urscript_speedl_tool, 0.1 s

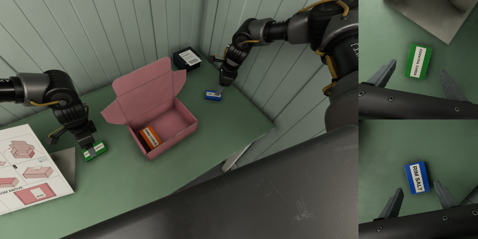R 189 618 570, -18 98 3, 17 0 99, 64. L -354 617 272, -14 99 -10, -59 0 81, 88. Base. Head -20 58. Camera 687, 0 85 53, 100 0 0

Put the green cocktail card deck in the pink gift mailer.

speedl(in_tool([0.000, 0.000, 0.000, 0.00, 0.00, 0.00]), a=5) # right
rq_move(108) # right
speedl(in_tool([-0.026, -0.001, 0.147, 0.00, 0.00, 0.00]), a=5) # left
rq_move(50) # left
set_base([0.000, 0.000, 0.00])
set_head([0.00, 0.00])
